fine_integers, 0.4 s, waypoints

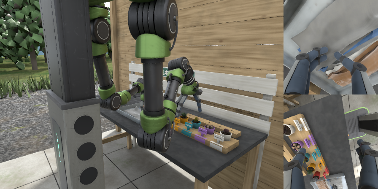R 403 -108 1013, 0 0 -100, -98 20 0, 126, tips 0 -75 145, 12 74 146, -12 74 146. L 530 419 844, 0 0 -100, 73 68 0, 16, tips 0 17 146, 12 -16 147, -12 -16 147. Base. Camera -288 -658 1320, 58 78 -25, 80 -60 -1
40317,-10824,101269,-19887,24300,78,12610,0,-7476,14528,1152,7444,14644,-1151,7438,14635,53048,41889,84418,12465,28826,-4,1573,0,1709,14556,1151,-1575,14657,-1152,-1573,14654,0,0,0

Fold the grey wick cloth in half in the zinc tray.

40296,-10767,101280,-19887,24299,80,12610,0,-7483,14522,1152,7434,14651,-1152,7428,14642,53048,41889,84018,12592,28843,41,1573,0,1748,14555,1152,-1568,14583,-1152,-1543,14572,-2,-13,-1
